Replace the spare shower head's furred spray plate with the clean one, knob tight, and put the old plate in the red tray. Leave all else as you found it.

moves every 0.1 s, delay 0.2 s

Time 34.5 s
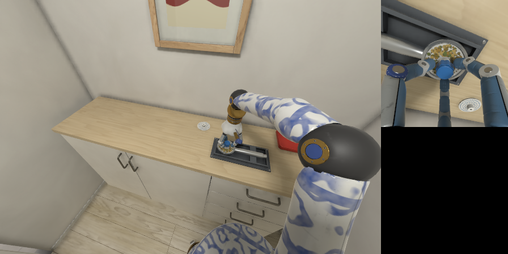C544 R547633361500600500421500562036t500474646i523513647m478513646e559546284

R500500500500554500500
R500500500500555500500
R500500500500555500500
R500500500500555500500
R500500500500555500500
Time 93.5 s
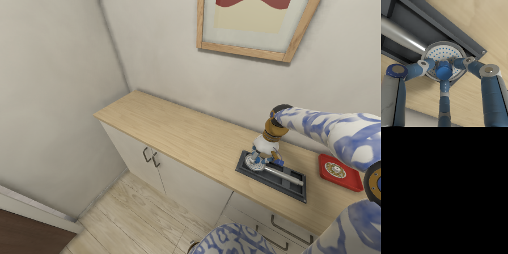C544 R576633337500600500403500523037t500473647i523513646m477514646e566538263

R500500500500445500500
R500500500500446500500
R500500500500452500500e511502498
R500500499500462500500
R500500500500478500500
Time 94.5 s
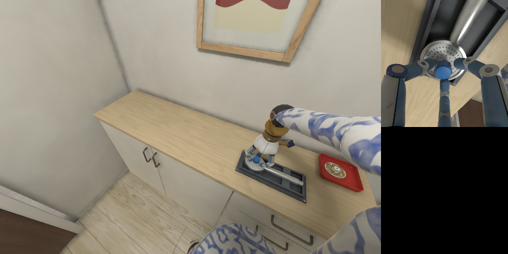C544 R576633337500600500444500417037t500473647i523513646m477514646e572539262

R500500500500503500500t500512500i491495500m510494500
R500500500500506500500t500508500i491495500m509494500
R500500499500518500500t500502498i499500499m502498498
R500501499500530500500t500506496i494497496m507494495
R500501500500542500500t500510494i490494493m512491492
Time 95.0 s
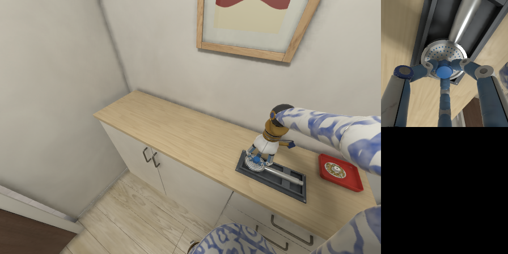C544 R576632337500600500436500423026t500479648i518510647m482512648e572539262

R500500500500551500500t500507496i493497496m507494495
R500499500500554500500t500508496i493497496m508493495
R500499500500555500500t500509496i492496496m509492495
R500499500500555500500t500510496i490495495m510491494
R500499500500556500500
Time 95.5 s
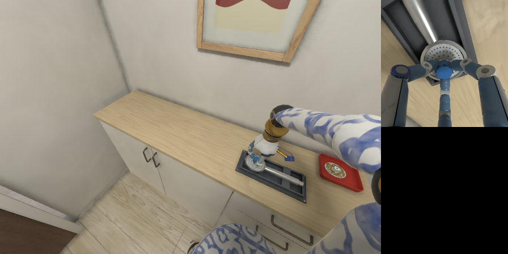C544 R576633337500600500401500510026t500479646i518510645m482511646e567538263

R500499500500555500500
R500499500500555500500
R500499499500555500500
R500499499500555500500
R500500500500555501500
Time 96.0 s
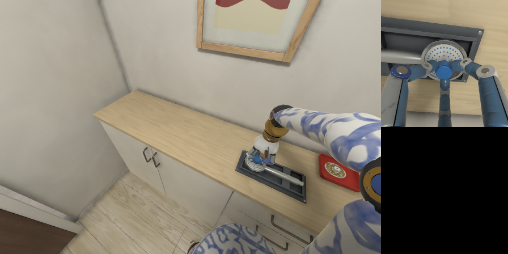C544 R576633337500600501450500586025t500479646i518510645m482511646e564537264

R500500500500555501500
R500499500499555500500
R500499499499556500500
R500500499500556500500
R500500499500555500500m509490495
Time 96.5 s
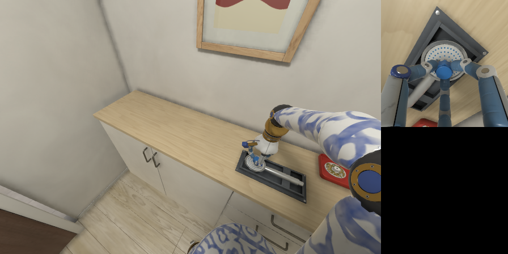C544 R576633337500600500558500582025t500479646i518510645m482511645e560537265

R500499499500554500500
R500499500500555500500
R499500500500556500500
R499500499500555500500
R500499499500555500500
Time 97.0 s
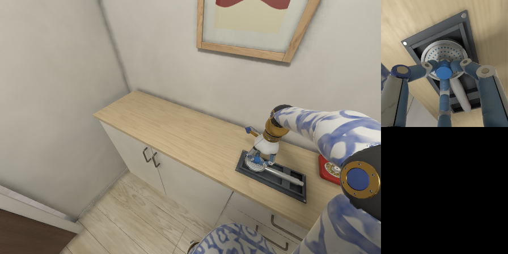C544 R576633337500600500600500491025t500479646i517510645m482511646e558537265

R500499499500556500500
R499500500500555500500
R499500500499554500500
R500499500499549500500
R500499499500539500500i491494496m509490494
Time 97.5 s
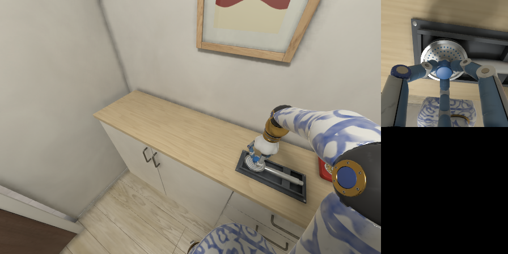C544 R576633337500600501552501414025t500479646i517510645m482511646e556537266

R500499499500523499500
Rt500508496i494495497m508491495
R500499500500501500500t500507497i496497498m506493496
hold
Rt500506498i497498499m504495498
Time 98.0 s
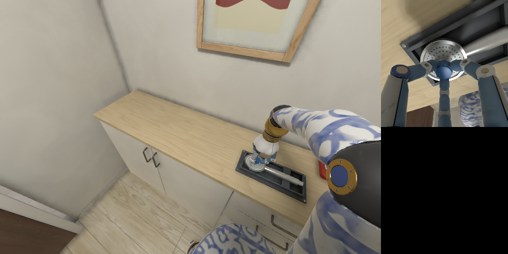C544 R576633337500600500506500400026t500479646i518510645m482510646e555537266

R500499500500499500500t500502499i499499499m502498499
R500499500500498500500t500499500i501500500m499500500
R500500500500496500500t500499500i501501500m499501500
R500500500500493500500t500498500i501501500m499501500
R500499500500483500500t500498500i502501500m498501500
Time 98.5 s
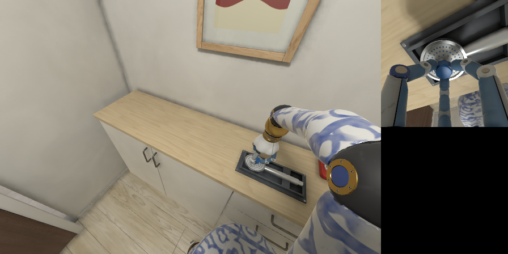C544 R576633337500600500510500400029t500477646i519511645m480511646e555537266

R500499500500470500500
R500500500500458500500
R500500500500450500500t500499500
R500500499500446500500t500499500i502501500m499501500
R500500499500444500500t500498500i502501501m498501500
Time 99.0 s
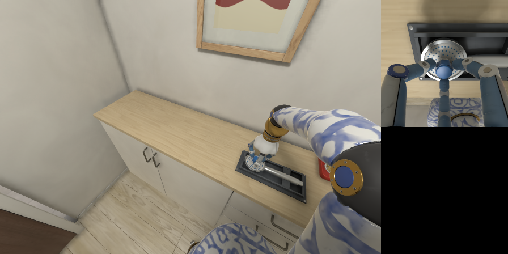C544 R576633337500600500566500425033t500475646i521512645m479512646e556537266

R500500500500445500500i502502501
R500500500500446500500
R500500500500445500500e508501498
R500500500500445500500
R501499500500445500500
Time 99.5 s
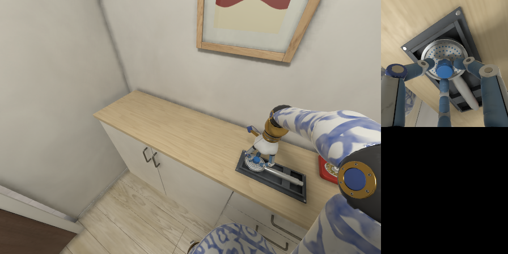C544 R576633337500600500600500509037t500473646i523513646m477513646e558537265

R500499500500446501500
R500500500500445500500
R500500500500445500500
R500500500500445500500
R500500500500445500500
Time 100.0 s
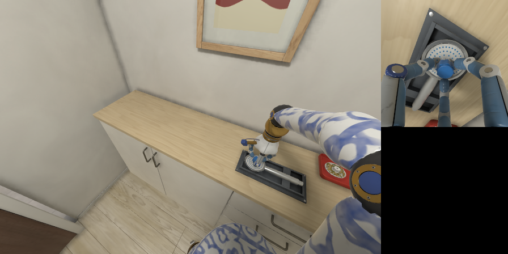C544 R576633337500600501542499591037t500473646i523513646m477513646e561537264

R500500500500445500500
R500500500500445500500
R500500500500445500500
R500500500500446500500
R500500500500445500500
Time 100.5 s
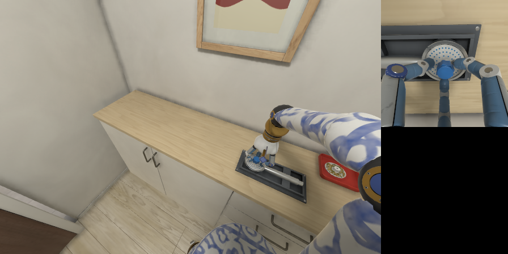C544 R576633337500600500435500576037t500473646i523513646m477513646e564537264

R500500500500444500500
R500499500500445500500
R500499500500446500500
R500500500500445500500
R500500500500446500500e511502498
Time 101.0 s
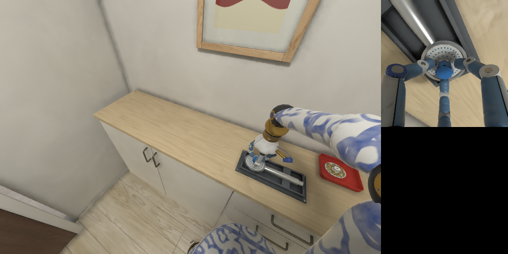C544 R576633337500600500402500482037t500473646i523513646m477513646e567538263

R500500499500452500500
R501500499501461500500
R500500500501477500500
R500500500500492500500
R500500500
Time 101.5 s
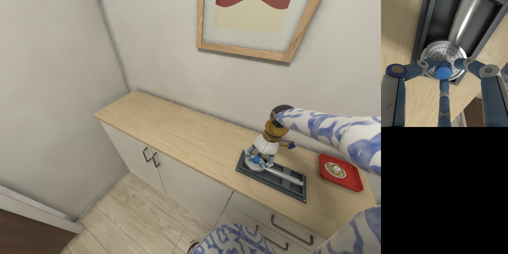C544 R576633337500600501443500418037t500473646i523513646m477513646e572539262

hold
Rt500502500i498499500m501499500
R500500500500501500500t500508500i493496500m506497500
R500500500500502500500t500511500i490494500m509495500
R500500500500504500500t500511500m510495500
R500499500500507500500t500502499i497498498m502499499
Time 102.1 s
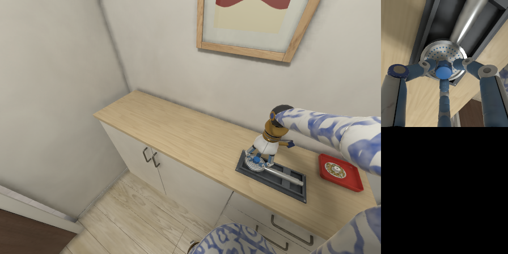C544 R576633337500600500442500418028t500478647i518511647m480511646e572539262

R500500499500518500500t500507495i490494493m508494494
R500501499500532500500t500512492i484491489m514490490
R500500500500544500500t500513493i484491490m515490491
R500499500500552500500i485492492m514491492
R500499500500555500500
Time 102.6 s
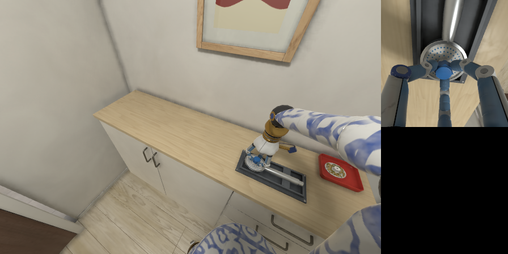C544 R576633337500600500417500444025t500479646i517510646m482511645e570538262

R500499500500556500500
R500499500500556500500
R500499500500555500500
R500499500499555500500
R500499500499554500500m513490492
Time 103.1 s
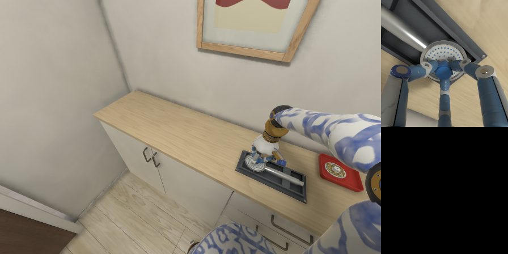C544 R576633337500600500415500552025t500479646i517510646m482511645e565537263

R500499500500555500500
R500499499500556500500
R500499499500555500500
R500500500500554500500
R500500499500549500500
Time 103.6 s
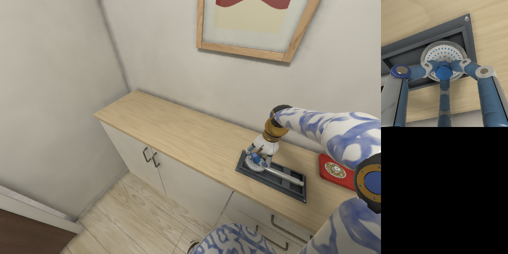C544 R576633337500600500491500600025t500479646i517510646m482511645e562537264

R500499499500543500500
R500499499500538500500i486491492m512489493
R500500499500534500500
R500500500500532500500
R499499499500533500500
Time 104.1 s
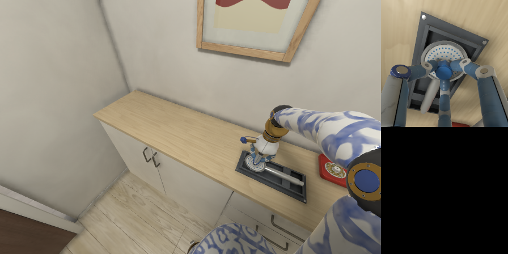C544 R576633337500600500573500569025t500479646i517510645m483511645e560537265

R499499499500532500500
R500499499499532500500
R500500500499533500500i484493492m510486493
R499500500500531500500
R500499499500491500500i482496492m508485494
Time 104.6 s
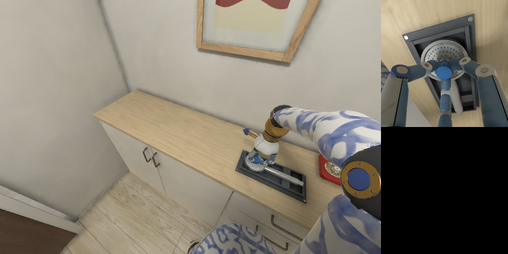C544 R576633337500600500598500520025t500479646i519508646m484512645e559537265

hold
hold
R500500499
hold
R500500499500501500500t500517491i479489488m516484488
R500500499500504500500t500526486i470484479m527479479
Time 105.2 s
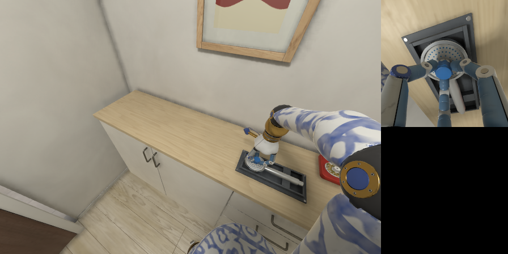C544 R576633337500600500598500522025t500479646i517510645m482510646e559537265

R500500499500507500500t500526485i470484478m527479478
R500501499500510500500
R500501499500513500500m526478479
R500500499500515500500i469485478m524477479
R500500499500516500500
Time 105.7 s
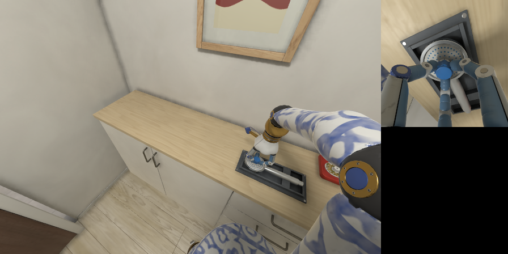C544 R576634337500600500600500507023t500480645i518508645m485512645e558537265

R499500500499517500500
R499500500499516500500i467487478m522475480
R500500500500512499500
R500500499500508499500i466488478m521473480
R500500499500506500500
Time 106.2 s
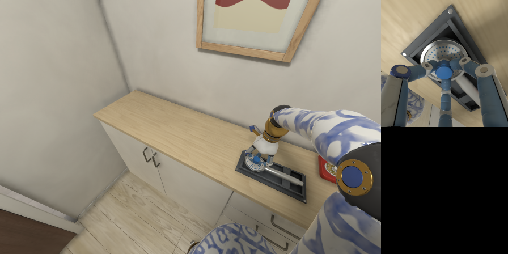C544 R576634337500600500598500481023t500480645i519507645m486512644e558537266

R500500499500506500500
R500500499500506500500t501526485i465489478m520472480
R499500500500507500500
R499500500500506500500
R500500500500506500500
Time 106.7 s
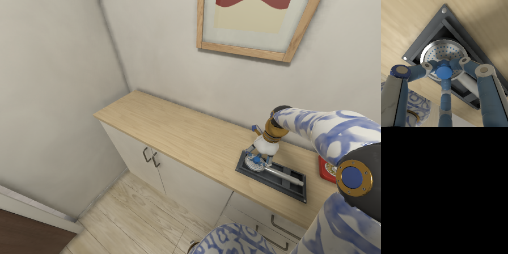C544 R576634337500600500596500472023t500480645i519507645m486512644e557537266

R500500500499506500500t501526485i465490477m519471479
R499500499499506499500
R499500499500506499500
R500500499500506500500t501526485i464491477m518470479
R500500499500506500500t501526485m518469479
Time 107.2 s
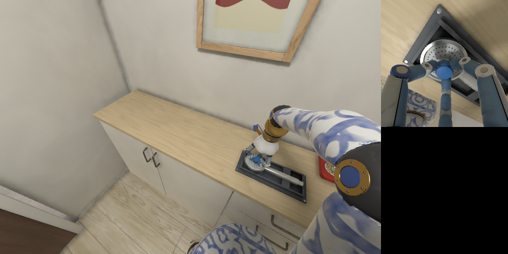C544 R576634337500600500593500463023t500480645i519507645m486512644e557537266

R500500500500500500500t501526485i464492478
Rt501526485
Rt501526485m518469479
Rt502526485
Rt502526485m518468479
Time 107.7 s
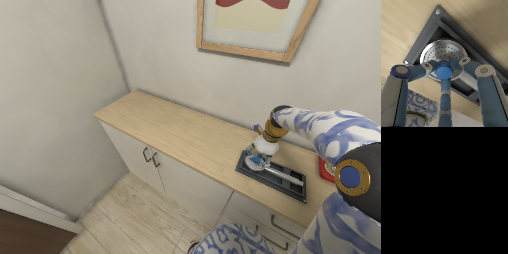C544 R576634337500600500593500463023t500479645i518508645m485511645e557537266

Rt501525486i466490478m519470479
Rt501513494i482496492m513487492
R500500499500501500500t500499500i499500500m501500500
R500500499500500500500i500501500m499500500
R500500500t500498500i500501500m498500500
R500500500499499500500t500499500i500501500m497500500
Rt500497500i501502500m496500500
R500495500500499500500t500490500i508507500m488503501
R500487500t500484500i514511500m484506501
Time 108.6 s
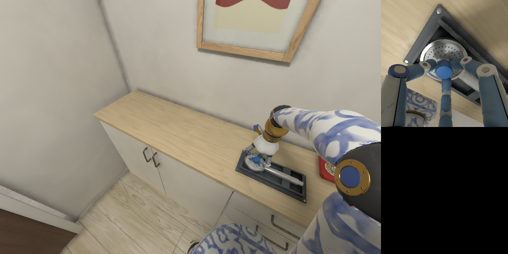C544 R576634337500600500593500464029t500476646i521509646m483514645e557537266

R500475500t500483500i515511500m483508501
R500463501t500489501
R500457500
R500457500i502501500
R500465500m498500500
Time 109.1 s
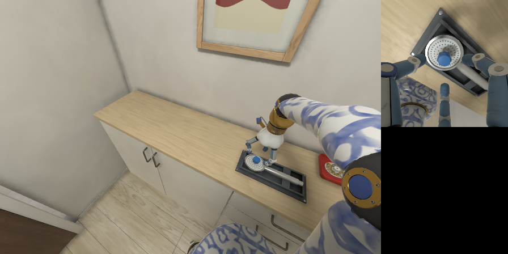C544 R576618337500600500594500465068t500457647i536521646m465521646e556535261

R500476500
R500486501
R500494501
R500498500
hold
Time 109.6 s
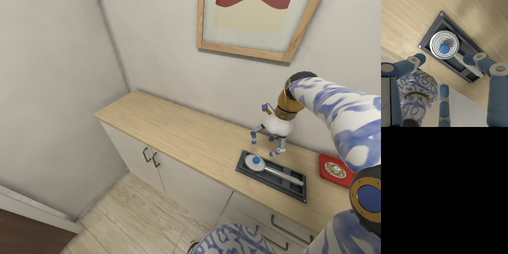C544 R576606338500600500594500465069t500457647i537521646m463521646e555535259

hold
hold
hold
hold
hold
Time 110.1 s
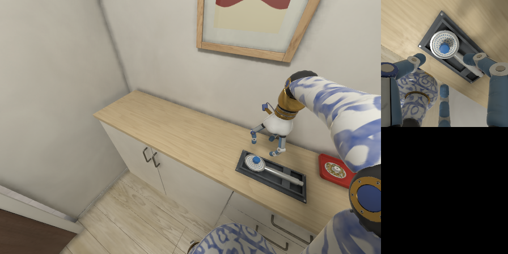C544 R576606337500600500594500465069t500457647i537521646m463521646e555535259

hold
hold
hold
hold
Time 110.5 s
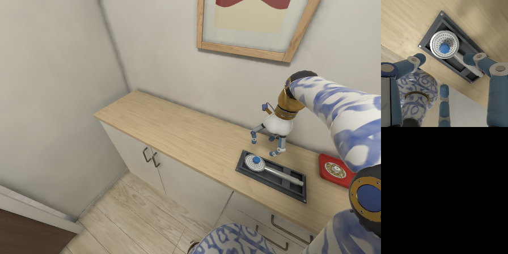C544 R576606337500600500594500465069t500457647i537521646m463521646e555535259

hold
hold
hold
hold
hold
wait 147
done
